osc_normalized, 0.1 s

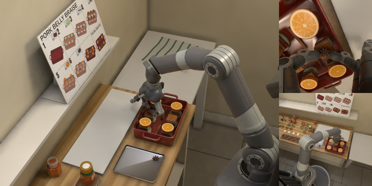R 631 -54 68, 9 -2 -100, 96 -25 9, 21, tips 0 -25 158, 30 104 172, 0 19 160, -30 100 174. Base. Camera -219 1076 1376, 48 -59 -65, -78 -62 -1

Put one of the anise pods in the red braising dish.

[0.000, 0.000, 0.000, 0.000, 0.000, 0.000, 0.74, 0.000, -0.012, 0.003, 0.000, -0.006, 0.006, 0.000, 0.016, 0.003, 0.000, 0.000, 0.000, 0.000, 0.000, 0.000]
